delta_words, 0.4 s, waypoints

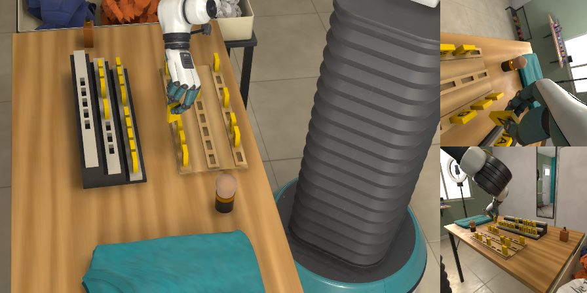R -36 1187 1303, -34 90 -25, 60 1 -80, 6, tips 15 35 124, 24 57 126, 7 56 125, -10 42 57, -22 41 52. Base. Camera 1322, 4 71 70, 100 -6 0

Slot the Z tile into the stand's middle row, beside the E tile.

R left 59 up 6 away 1 cw 41 tipleft 1 close 6t501512496i499494498m499495498r500501499l500501499 B500500500
